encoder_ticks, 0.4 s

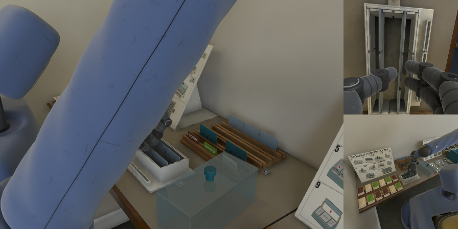R joints 147 7 -98 125 -49 47 23, 365 162 64, -6 -2 -100, -94 -32 7, 11, tips 0 -17 177, 15 16 178, -15 16 178. Torso joints 279. Base. Camera 234 -607 518, 23 87 -44, 97 -25 -1
3719,2126,936,3473,1496,2587,2313,11,0,-17,177,15,16,178,-15,16,178,279,0,0,2048

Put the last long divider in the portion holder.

3743,2132,915,3441,1488,2609,2270,11,0,-17,177,15,16,178,-15,17,178,279,0,0,2048
